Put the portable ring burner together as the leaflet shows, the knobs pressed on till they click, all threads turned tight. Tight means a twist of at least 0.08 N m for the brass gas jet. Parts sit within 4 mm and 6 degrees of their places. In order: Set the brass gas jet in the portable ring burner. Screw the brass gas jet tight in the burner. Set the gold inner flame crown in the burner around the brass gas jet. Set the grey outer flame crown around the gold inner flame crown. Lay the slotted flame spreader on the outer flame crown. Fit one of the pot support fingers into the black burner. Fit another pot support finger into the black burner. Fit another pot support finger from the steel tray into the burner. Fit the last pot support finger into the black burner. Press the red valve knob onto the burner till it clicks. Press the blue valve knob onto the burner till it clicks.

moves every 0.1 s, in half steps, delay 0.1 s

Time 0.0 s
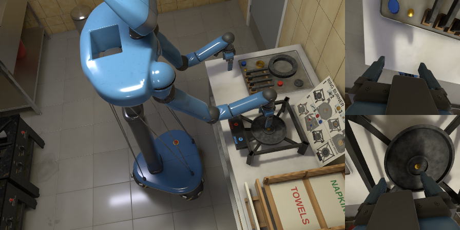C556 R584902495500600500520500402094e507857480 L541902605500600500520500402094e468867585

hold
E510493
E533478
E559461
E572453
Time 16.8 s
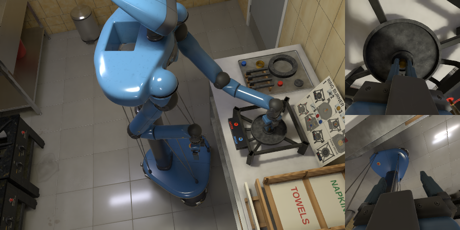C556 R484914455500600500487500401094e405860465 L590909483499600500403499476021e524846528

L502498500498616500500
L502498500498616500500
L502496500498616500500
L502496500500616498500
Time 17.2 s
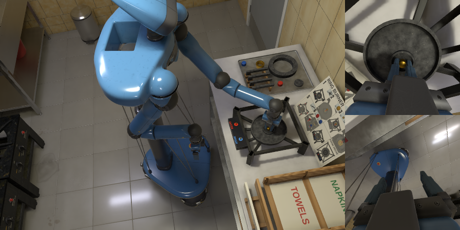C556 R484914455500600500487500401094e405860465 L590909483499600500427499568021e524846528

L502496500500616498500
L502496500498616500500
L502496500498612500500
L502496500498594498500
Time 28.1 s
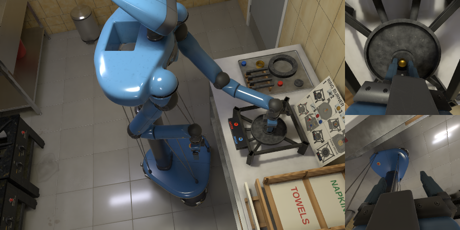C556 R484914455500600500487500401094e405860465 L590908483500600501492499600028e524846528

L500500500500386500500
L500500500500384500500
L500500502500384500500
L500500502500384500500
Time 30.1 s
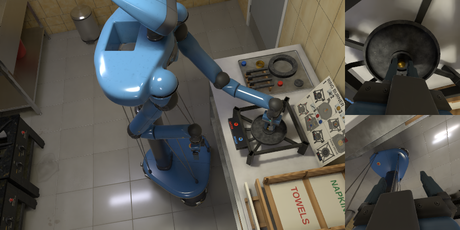C556 R484914455500600500487500401094e405860465 L590909483500600499594500465028e524847529

L500500500500386500500
L500500500500402502500
L500500500500424502472
L500500500500456500500
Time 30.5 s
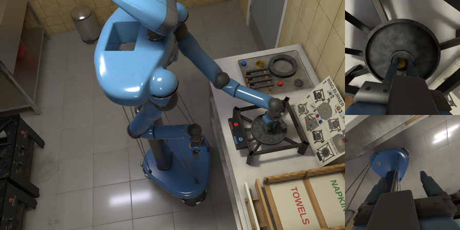C556 R484914455500600500487500401094e405860465 L590909483500600499586500551028e524847528

L500500500500484500500
hold
L502498502
hold
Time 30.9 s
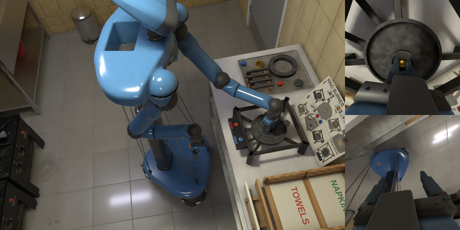C556 R484914455500600500487500401094e405860465 L590909483500600499578501562020e524847528

hold
hold
L502498502500528498500
L502498502500558498500
L502498502500584498500
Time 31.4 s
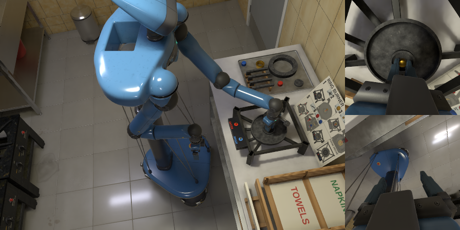C556 R484914455500600500487500401094e405860465 L590909483500600499586501551020e524847528

L500498504500606498500
L500498504500616498500
L500498504500618498500
L502498504500618498500
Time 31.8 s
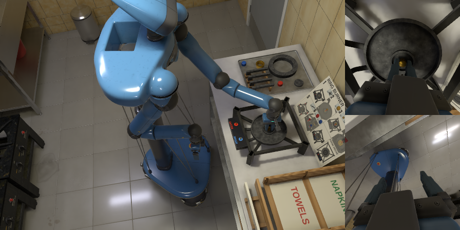C556 R484914455500600500487500401094e405860465 L589909483499600499597500475020e524847528

L502498504500618498500
L502498504500618498500
L502498504500618498500
L502498504498618498500
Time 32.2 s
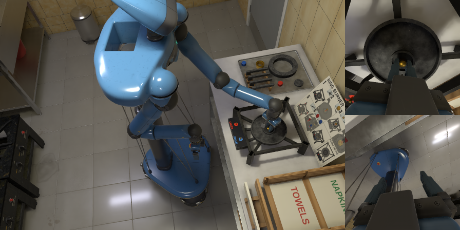C556 R484914455500600500487500401094e405860465 L589909483499600499542500409020e524847528

L502498504498618500500
L502498504498616500500
L504498504498618498500
L504498504498618498500
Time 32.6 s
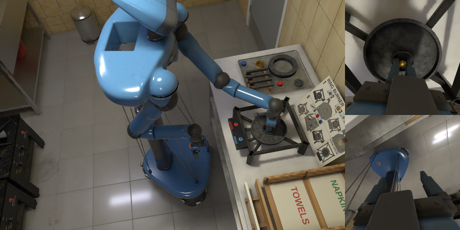C556 R484914455500600500487500401094e405860465 L589909483498600500458499409020e524847528

L504498504500618500500
L504498504500618500500
L504498504498616500500
L504496504498618500500
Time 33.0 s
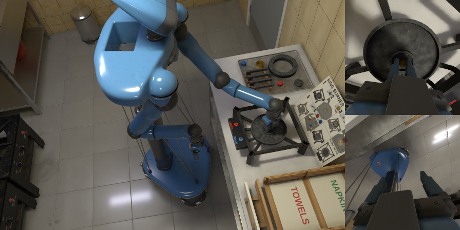C556 R484914455500600500487500401094e405860465 L589909483499600500403499475020e524847528

L504496502500618500500
L504496502500618498500
L504496502498618498500
L504496502500618500500
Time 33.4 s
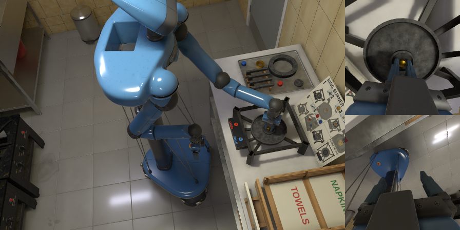C556 R484914455500600500487500401094e405860465 L590909483499600500419499559020e524846528

L504496502500618498500
L502496502498616498500
L502496502498614498500
L502496502500596498500
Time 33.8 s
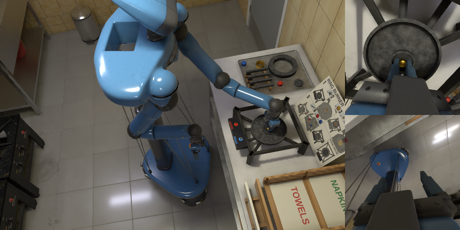C556 R484914455500600500487500401094e405860465 L590909483500600500493500600020e524847528

L502496502500572500500
L502496502500540500500
hold
hold
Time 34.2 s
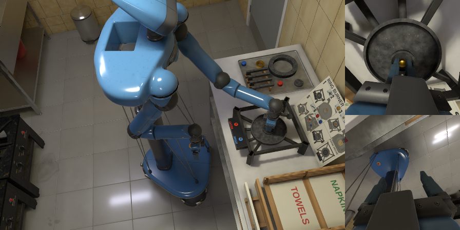C556 R484914455500600500487500401094e405860465 L590909483500600500536500593020e524846528

L502496504500502498510
L502496504500502498508
hold
L502496504500500500500
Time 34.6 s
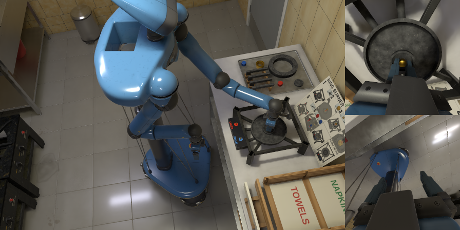C556 R484914455500600500487500401094e405860465 L590909483500600500536500593020e524847528

hold
hold
L500500500500496500500
L500500500500474500500
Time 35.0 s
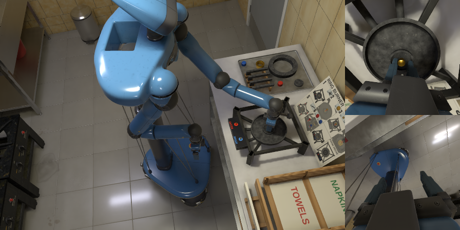C556 R484914455500600500487500401094e405860465 L590909484500600500536500593028e524847528

L500500500500448500500
L498500500500420500500
L498500502500398500500
L500500502500388500500
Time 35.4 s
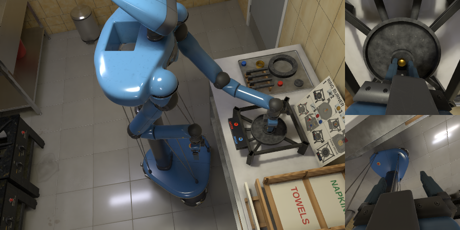C556 R484914455500600500487500401094e405860465 L590909483500600500489500599028e524847528

L500498502500388500500
L498498500502388500500
L498500500502386502500
L500500498500386500500
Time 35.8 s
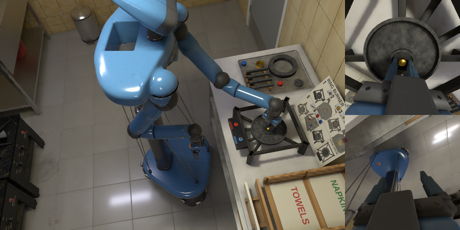C556 R484914455500600500487500401094e405860465 L590909484500600501425499566028e524847528

L500498500500388500500
L498498500500388500500
L500498500500390500500
L498500500500408500500
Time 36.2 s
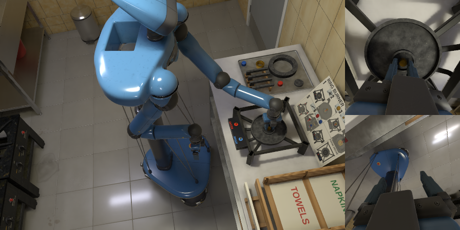C556 R484914455500600500487500401094e405860465 L590908483499600500403499476028e524847528

L500500500500432500472
L500500500500462502500
hold
hold
